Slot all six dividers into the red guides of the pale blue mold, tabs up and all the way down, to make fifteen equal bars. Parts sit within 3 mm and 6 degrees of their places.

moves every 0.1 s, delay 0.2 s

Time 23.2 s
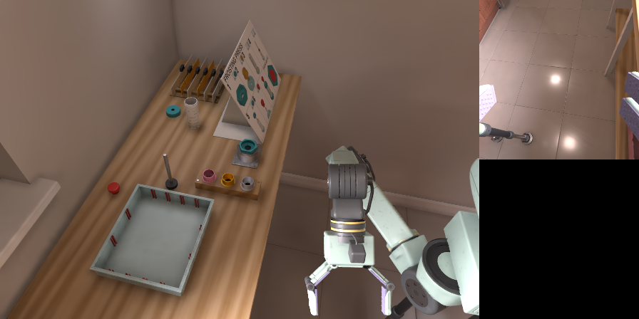C549 R556673307501564423401509506120e583694416

hold
R500498500
R500492500e500492500
R500484500e500483500
R500477500e500477500
R500472500e499473499
R500471500e499473499
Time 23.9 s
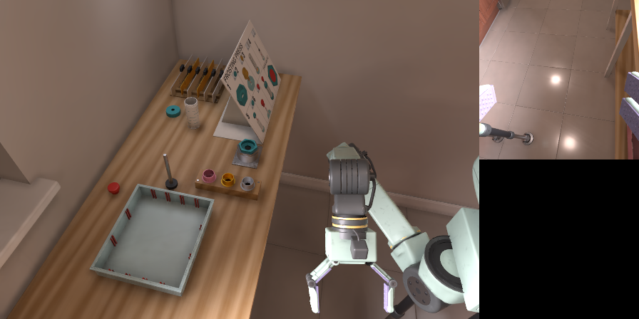C549 R556667307501564423401509506120e583688416

R500473500e500474499
R500479500e500479500
R500482500e500481500
R500482500e500481500
R500480500e500480500
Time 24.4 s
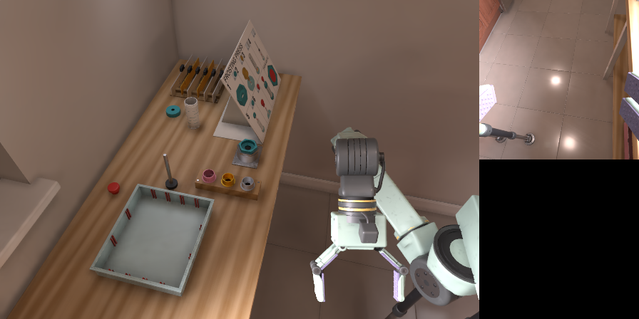C549 R556655307501564423401509506120e582676415

R500482500e500481501
R500487500e501485502
hold
hold
hold
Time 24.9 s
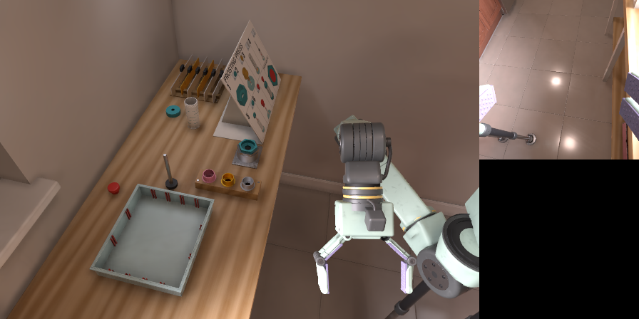C549 R556647307501564423401509506120e583668416

hold
hold
R498499505500500500460
R495500511500500500460
R490500519500500500460
R488500522500500500460
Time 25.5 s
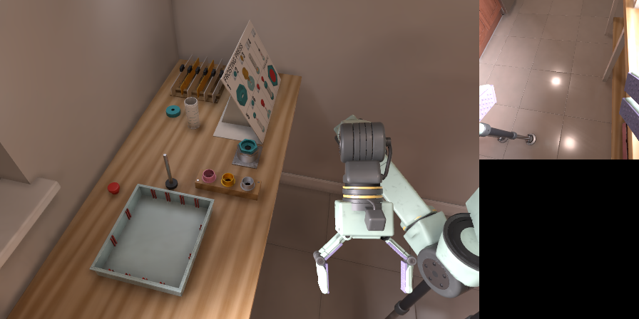C549 R555647308501564423401509506118e583669416

R489500520500500500460
R492501515500500500460
R495501508501500500460
R498500502501500500460
R500500500500500500460
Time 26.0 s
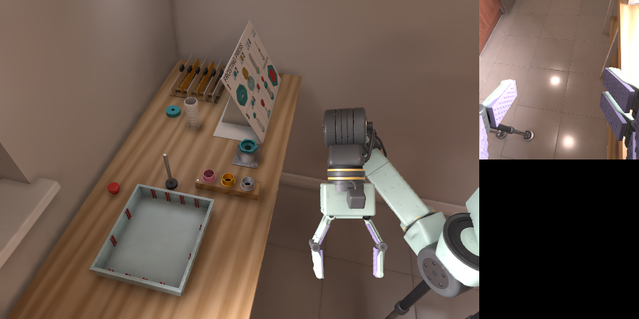C549 R550648317501564423401509506078e584673417

R501500500500500500460
R500500500500500500465
hold
hold
R500499499
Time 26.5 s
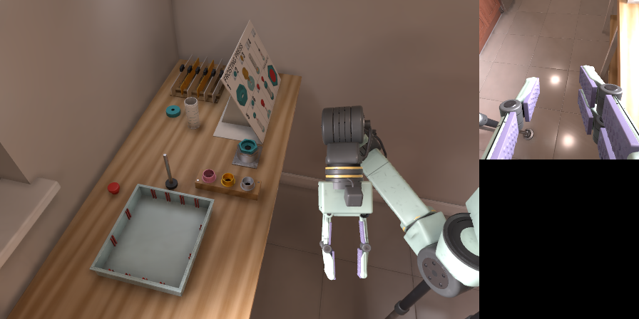C549 R550648318501564423401509506032e584673417

hold
hold
hold
hold
R501498499
R504491497498498500500
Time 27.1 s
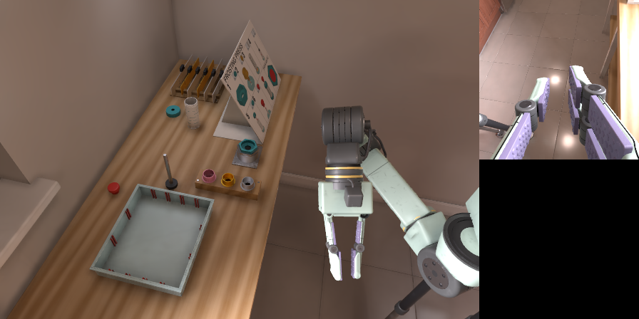C549 R550647317501564423401509506020e584673417

R508482495496494499500
R513473493494491499500e481499490
R518463492492488498500e475497486
R524455493490484498500e470497482
R530449497488481498500e466496477
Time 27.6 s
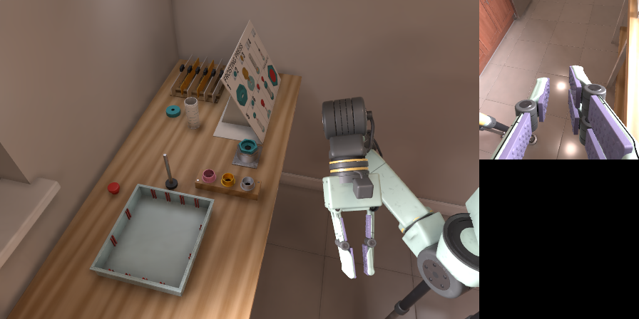C549 R555636315512557419401510493020e577671413

R535444503486477497500e463499473
R539439511484474496500e462495468
R540439521484471496500e461495463
R540439533483467496500e460496458
R534445544482465496500e462498455
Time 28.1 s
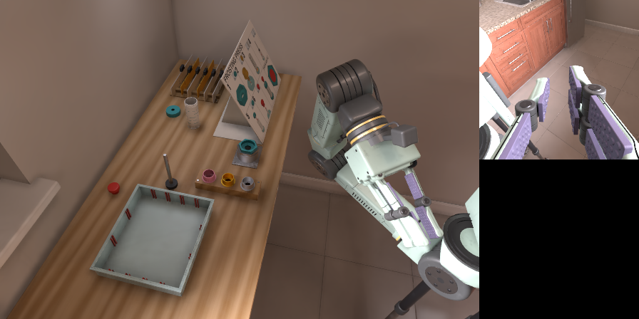C549 R574607318548536420413508452020e559668399

R526451554482463495500e465498452
R515459562482462495500e468498449
R503468567482462496500e472496449
R490477568482462497500e476496448
R479487565483464497500e480498449
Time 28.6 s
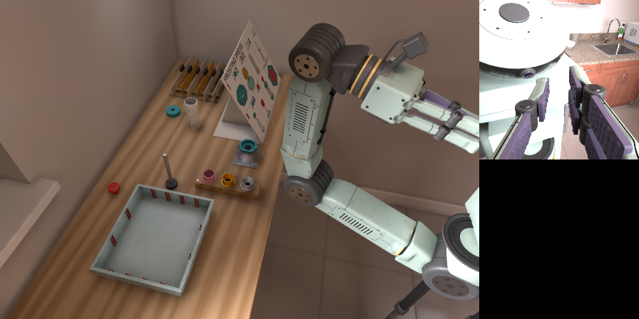C549 R585583347590512458459490409020e542666375

R470495557485467497500e485499454
R465501549486469497500e488499458
R463505539487473498500e492499464
R465507530489478498500e494498467
R470507522491482498500e496499474
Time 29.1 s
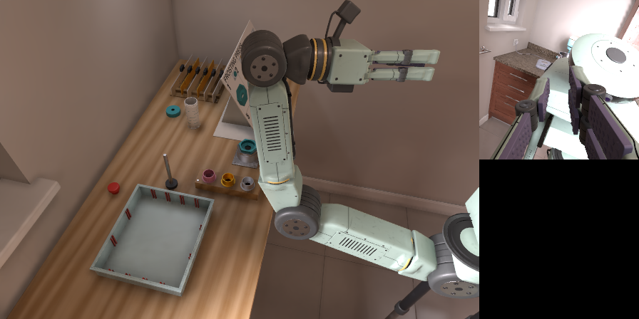C549 R570581374599503510510465407020e535664353

R479506513494488499500e498500483
R488504507497493499500
R496501502499497500500
hold
hold
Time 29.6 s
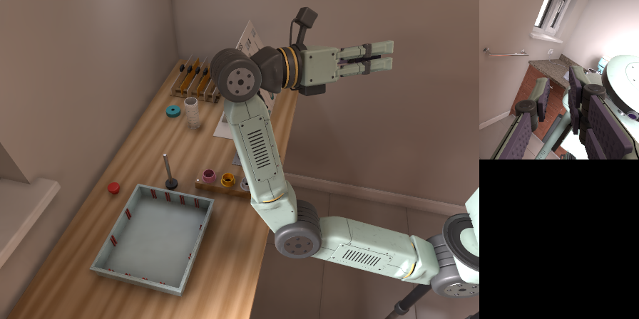C549 R560583381596503528526456414020e534664346

hold
hold
hold
R501500501
hold
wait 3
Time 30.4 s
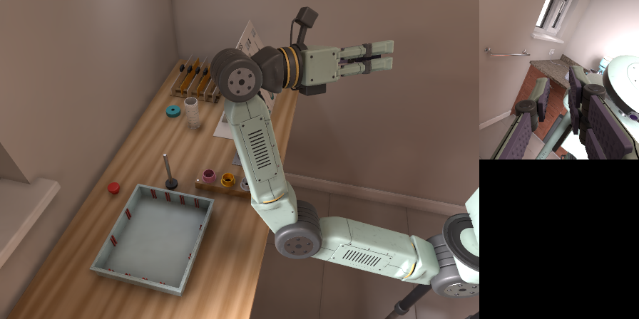C549 R561583381596503528527456414020e534664346

R500500505499498500500
R501501516498494501500
R502502530496489502500e500494491
R500506544493484503500e501492486
R494512555492479504500e501491483
R486520565491475506500e502489481
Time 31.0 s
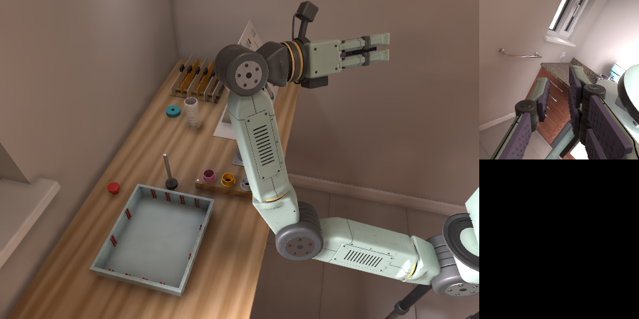C549 R561584393591507541539452422020e534662343

R475531571491471508500e502488477
R462543570490468511500e503488475
R446554564490466515500e505488471
R433562553489466518500e506486471
R423569540489468520500e507487470
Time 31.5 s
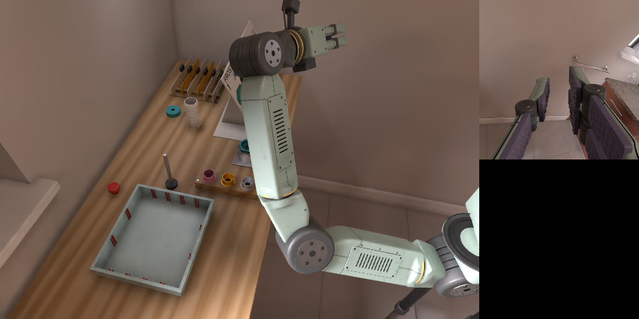C549 R546602427558530576578452460020e536656332

R420569522489471520500e508488471
R419567507488474521500e509489473
R424562494488478520500e509490476
R433554486489483518500e508491479
R445545482490486515500e507492482
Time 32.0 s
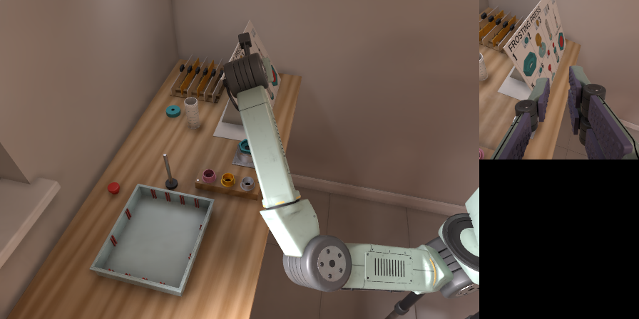C549 R507636438503557582598481510020e539651320

R460531483493490511500e506494487
R475520488495494508500e505496491
R488509494
hold
hold
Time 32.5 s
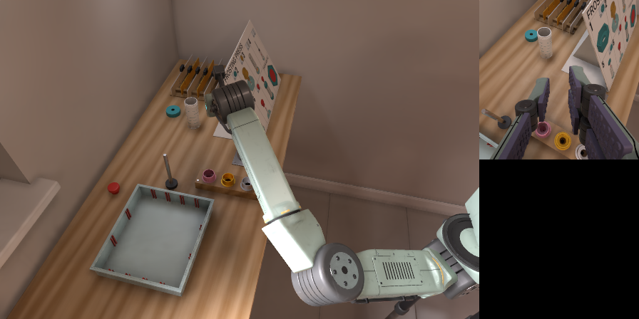C549 R488651431481564574597500525020e542648314

hold
B502498500
B505495499
B510489499
B515484498
B520479498
